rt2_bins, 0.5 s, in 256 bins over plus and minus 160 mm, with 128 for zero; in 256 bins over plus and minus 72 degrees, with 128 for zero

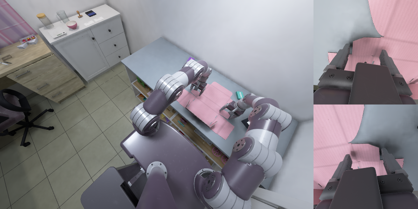R 585 -128 29, -2 5 -100, -2 -100 -5, 80. L 585 160 31, -1 -6 -100, -1 -100 6, 80. Base. Camera -11 44 790, 32 31 -89, 70 -71 0

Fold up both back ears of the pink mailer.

0 129 137 137 152 127 128 37 128 119 137 104 128 128 37 128 128 128
